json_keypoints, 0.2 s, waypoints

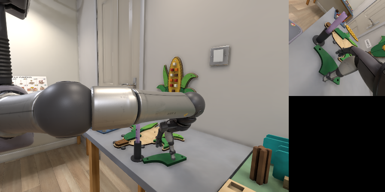R 463 -370 39, 0 0 -100, 29 96 0, 78, tips 12 -6 105, 20 84 105, 5 85 105, -8 34 55. Base. Camera 99 -676 286, 65 75 -13, 76 -65 2
{"arm": {"points": [463.3, -370.1, 159.1, 449.2, -416.3, 38.9, 477.7, -323.0, 39.3], "thumb": [12.2, -5.9, 104.5], "index": [20.2, 84.0, 105.4], "middle": [5.2, 84.6, 105.0], "ring": [-8.1, 33.5, 55.5]}, "base": [0.0, 0.0, 0.000]}

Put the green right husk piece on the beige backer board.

{"arm": {"points": [463.3, -369.7, 157.0, 448.8, -416.2, 37.1, 476.8, -323.2, 36.9], "thumb": [12.2, -5.2, 104.5], "index": [20.1, 83.6, 105.4], "middle": [5.4, 84.4, 105.4], "ring": [-8.1, 33.5, 55.6]}}
